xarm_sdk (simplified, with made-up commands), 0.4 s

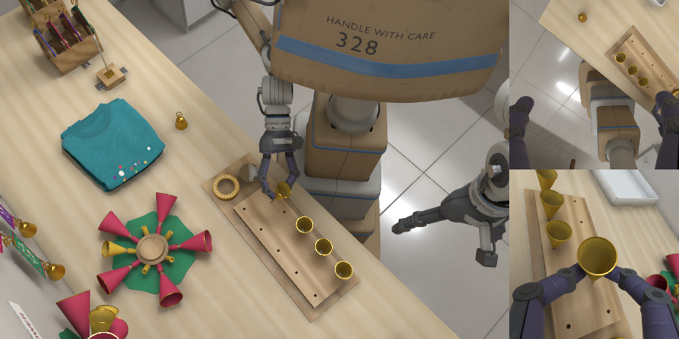R 230 -167 127, 81 10 -58, 38 -85 38, 14, tips 0 -15 145, 0 16 146. L 399 92 426, 0 0 -100, 0 -100 0, 126, tips 0 75 146, 0 -74 147. Base. Camera 658 -201 1130, -43 -2 -90, -9 100 2
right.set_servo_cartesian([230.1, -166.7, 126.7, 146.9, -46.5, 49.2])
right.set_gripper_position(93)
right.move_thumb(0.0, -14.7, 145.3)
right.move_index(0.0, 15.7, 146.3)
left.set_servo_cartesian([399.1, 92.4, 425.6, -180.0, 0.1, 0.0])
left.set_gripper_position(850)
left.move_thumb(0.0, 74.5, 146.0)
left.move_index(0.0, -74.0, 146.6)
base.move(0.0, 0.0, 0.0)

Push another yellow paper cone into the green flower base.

right.set_servo_cartesian([236.7, -237.7, 155.6, 126.9, -17.2, 84.5])
right.set_gripper_position(1)
right.move_thumb(0.0, -11.1, 143.9)
right.move_index(0.0, 8.8, 144.3)
left.set_servo_cartesian([399.1, 91.6, 425.7, -180.0, 0.0, 0.0])
